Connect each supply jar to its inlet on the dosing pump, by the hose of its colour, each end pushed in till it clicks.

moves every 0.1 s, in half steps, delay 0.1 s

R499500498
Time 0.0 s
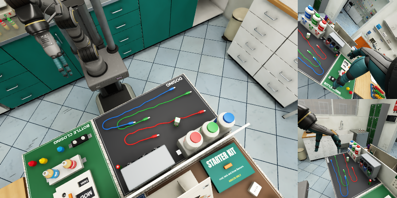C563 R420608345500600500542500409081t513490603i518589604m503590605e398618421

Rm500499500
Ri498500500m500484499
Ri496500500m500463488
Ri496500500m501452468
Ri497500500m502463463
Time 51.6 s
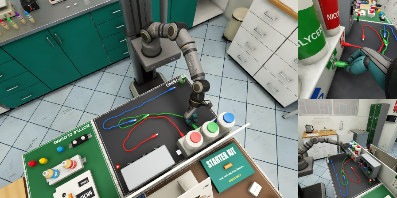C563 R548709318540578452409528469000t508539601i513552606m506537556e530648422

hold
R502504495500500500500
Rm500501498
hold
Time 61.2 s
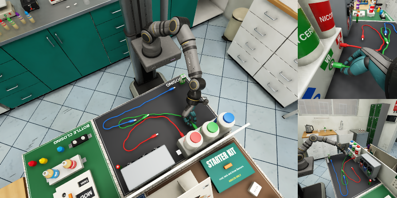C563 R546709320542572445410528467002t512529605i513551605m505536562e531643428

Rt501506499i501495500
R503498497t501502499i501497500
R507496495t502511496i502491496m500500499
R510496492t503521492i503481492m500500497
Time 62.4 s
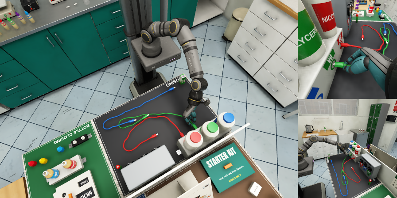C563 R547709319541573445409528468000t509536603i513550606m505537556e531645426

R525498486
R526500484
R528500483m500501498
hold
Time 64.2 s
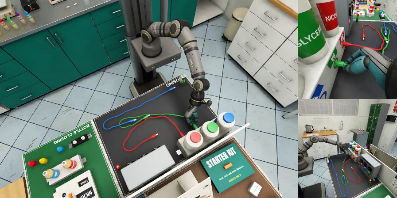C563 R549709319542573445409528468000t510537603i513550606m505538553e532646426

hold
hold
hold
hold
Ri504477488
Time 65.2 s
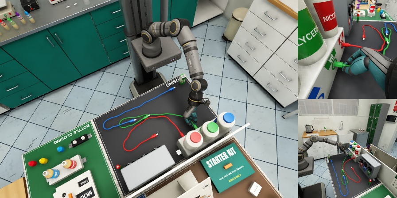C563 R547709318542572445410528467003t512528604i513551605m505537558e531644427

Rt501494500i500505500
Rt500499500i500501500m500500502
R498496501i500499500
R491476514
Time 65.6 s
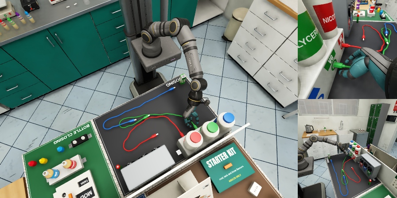C563 R547709319542572445410528467015t513520604i513559605m506536562e531644427

R481454529500496500500
R470442544498484501500
R463446555495470504500
R458458559493460505500
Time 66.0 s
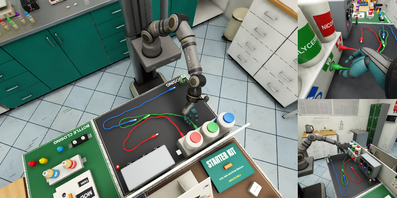C563 R544701324546572447412527461014t513520604i513558605m506536563e527636433

R460470558493454505500
R463480553493454505500
R464484550493452505500
R467488547493452505500
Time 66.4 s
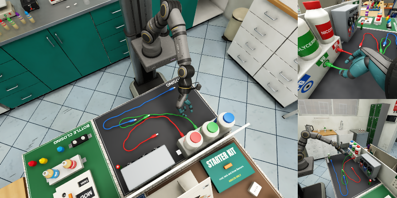C563 R538697333555571456422523441014t513520604i513558605m506536563e515626440

R468490545493454505500
R472492539493458505500
R476494533493464505500
R480494527495468504500
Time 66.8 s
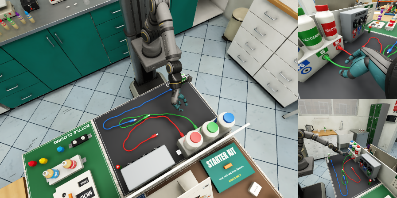C563 R534696340562571468439519423014t513520604i513558605m506536563e502621443

R481498524495470504500
R483498522494472502500
R484500521494472502500
R483498524494470502500
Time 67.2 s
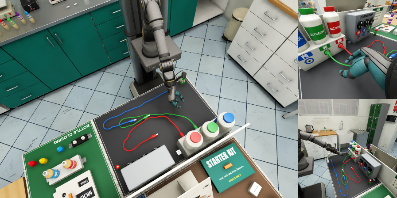C563 R531696345566572477453515413014t513520604i513558605m506536563e491620444

R482498526493466503500e415508503
R477496530493460503500
R474496532491456504500
R472498534491452504500
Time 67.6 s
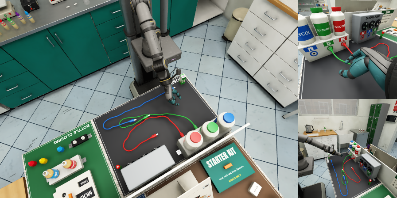C563 R528697349567573486468512406014t513520604i513558605m506536563e477622444

R471500537489452504500
R471504537491452504500
R470508539491452504500
R470512539491452505500
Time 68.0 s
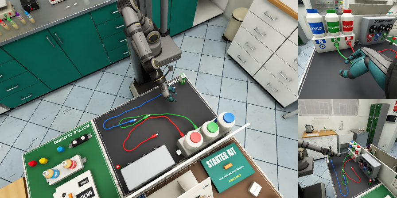C563 R524698356567574500493507400014t513520604i513558605m506536563e462628446

R469514542491454505500
R470516544491454505500
R469520546493454505500
R468522551493452505500
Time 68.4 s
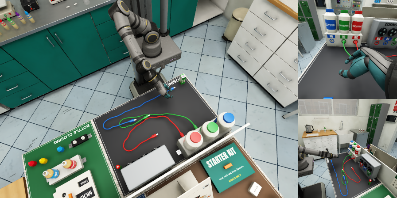C563 R519700363564576513519502402014t513520604i513558605m506536563e451635448

R465524554493454505500
R465524554493460505500
R475518540497472503500
hold
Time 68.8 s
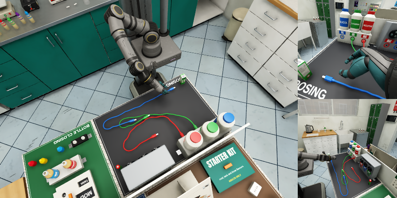C563 R513704372557578525542498409014t513520604i513558605m506536563e444640450

hold
R499502503500498500500
R500500500
hold
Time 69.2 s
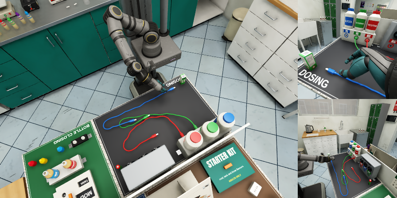C563 R512705374555579527546498411014t513520604i513558605m506536563e444641451

hold
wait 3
R513512506
R527524513
R540538521500502500500
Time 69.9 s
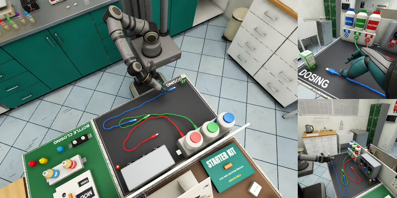C563 R513706375555579527546498411014t513520604i513558605m506536563e444641450

R545546523
R538552522
R530554516
R516550509
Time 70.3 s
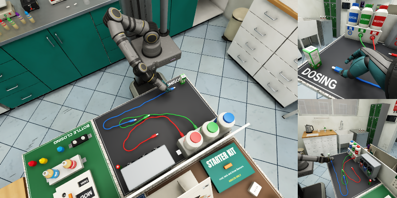C563 R520714378556579527545498411014t513520604i513558605m506536563e443643447

R510542505
hold
R502514499
hold
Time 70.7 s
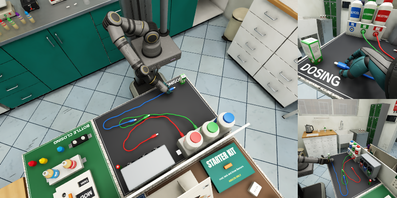C563 R521719379556579527545498411014t513520604i513558605m506536563e442646445

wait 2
Rt499502500i500497500
Rt499504500i500495500
Ri500495500
Rt498504500i500495500
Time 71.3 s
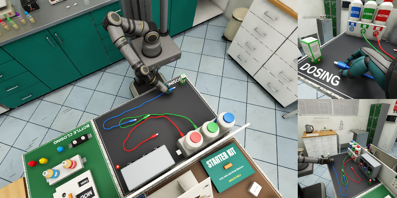C563 R521719379556579527545498411012t514521604i513555605m506536563e442645445

Rt498504500i500495500
Rt498505500i500494500
Rt498505500i500494500
Rt498506500i500496500
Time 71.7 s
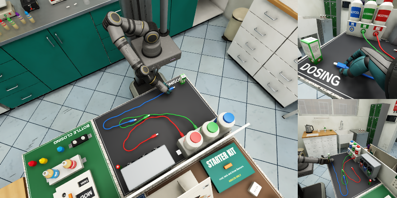C563 R521719379556579527545498411006t514525605i513551606m506536563e442645445

Rt499510497i502489496m500500499
Rt501520492i504480491m500500497
Rt501527487i505473485
Ri505475487m500500497
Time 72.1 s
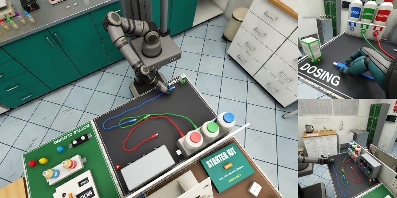C563 R521719379556579527545498411004t515526605i513548605m506536560e442646445

Rt501528488i505475487m500500497
hold
Rm500500497
R499500498
R501496497
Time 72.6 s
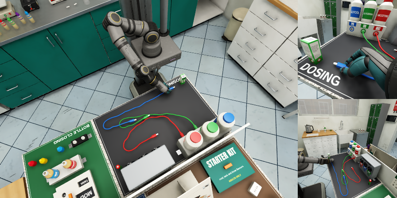C563 R521719379556579527545498411004t515526604i514548605m506536556e442646445

R504476494500502500500m500500497
R509450490500506500500t501521492i504481491
R514426486503520501500t500514496i502488496
R519412482504532500500m500501499
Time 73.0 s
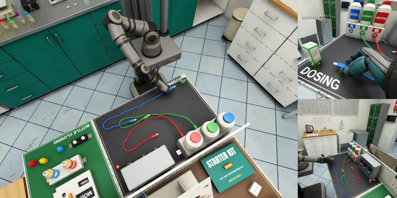C563 R522713378556579525542499409004t514526604i513548605m506536554e445641447

R526416477506542500500m500501499
R532426473506548500500t501513496i502486495
R538444466508550499500t502516495i503483493
R543458462508550499500t502518494i503481492
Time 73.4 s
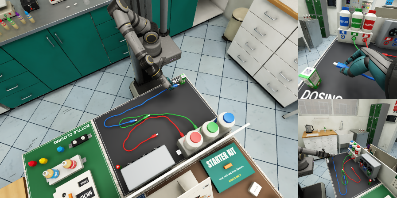C563 R527700372561578511515503401004t514526605i515549606m506537553e456629453

R546470459506550500500t502521492i504478490
R548480458506550500500t502524491i501476488
R548488458506550500500t504516494i498483492
R546496459506548500500t505513496i500486495
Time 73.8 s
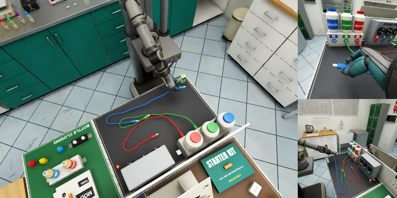C563 R533697366562578499490507401004t512527604i515549606m506537553e475620454

R539496463506544500500t505513496i501487495
R535492467504538500500e633490517
R530496471503532501500e628500519
R532502471504534500500
